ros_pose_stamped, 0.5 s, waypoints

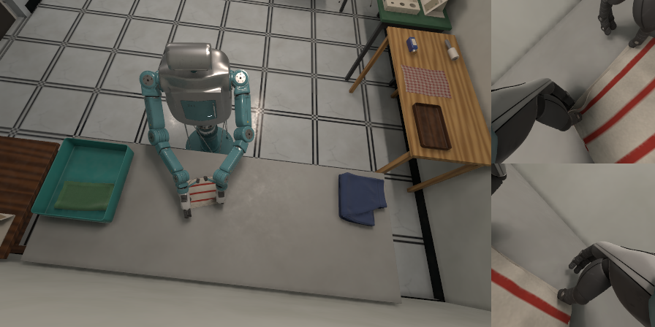R 708 -75 831, 26 1 -97, 97 4 26, 47, tips 15 15 124, 21 78 126, 4 78 126. L 633 105 830, -27 -1 -96, -96 -3 27, 0, tips 16 -42 122, 20 -56 125, 4 -55 124. Base. Camera 987 154 2195, -38 8 -92, 6 100 6
right_pose: {position: {x: 0.7082, y: -0.0753, z: 0.8308}, orientation: {x: 0.685, y: 0.717, z: 0.094, w: 0.089}}
right_gripper: {position: 0.0474}
right_thumb: {thumb_x: 0.0152, thumb_y: 0.0154, thumb_z: 0.1243}
right_index: {index_x: 0.0211, index_y: 0.0778, index_z: 0.1258}
right_middle: {middle_x: 0.0042, middle_y: 0.0779, middle_z: 0.1257}
left_pose: {position: {x: 0.6329, y: 0.1051, z: 0.8297}, orientation: {x: 0.713, y: -0.688, z: -0.092, w: 0.099}}
left_gripper: {position: 0.0000}
left_thumb: {thumb_x: 0.0162, thumb_y: -0.0420, thumb_z: 0.1224}
left_index: {index_x: 0.0202, index_y: -0.0561, index_z: 0.1248}
left_middle: {middle_x: 0.0041, middle_y: -0.0552, middle_z: 0.1243}
base: {forward: 0.0000, left: 0.0000, turn_left: 0.000}

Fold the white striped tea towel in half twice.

right_pose: {position: {x: 0.7081, y: -0.0746, z: 0.8291}, orientation: {x: 0.682, y: 0.720, z: 0.094, w: 0.088}}
right_gripper: {position: 0.0470}
right_thumb: {thumb_x: 0.0156, thumb_y: 0.0157, thumb_z: 0.1243}
left_pose: {position: {x: 0.6396, y: 0.1054, z: 0.8273}, orientation: {x: 0.716, y: -0.692, z: -0.063, w: 0.066}}
left_gripper: {position: 0.0031}
left_thumb: {thumb_x: 0.0152, thumb_y: -0.0364, thumb_z: 0.1236}
left_index: {index_x: 0.0214, index_y: -0.0582, index_z: 0.1248}
left_middle: {middle_x: 0.0040, middle_y: -0.0592, middle_z: 0.1249}
base: {forward: -0.0001, left: 0.0000, turn_left: 0.000}
